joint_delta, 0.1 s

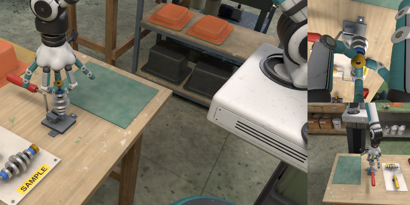R joints -27 45 90 0 45 -116, 587 273 153, 0 0 -100, -80 60 0, 23, tips 0 -20 132, 99 -33 141, 11 15 132, -11 16 132, -89 -29 145. Torso joints 815. Base. Camera 28 708 709, 37 -66 -65, -81 -57 12

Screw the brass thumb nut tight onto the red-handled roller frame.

R499501499500501765485t500505497i501500499m496496497r503495497l500500500 B500500500
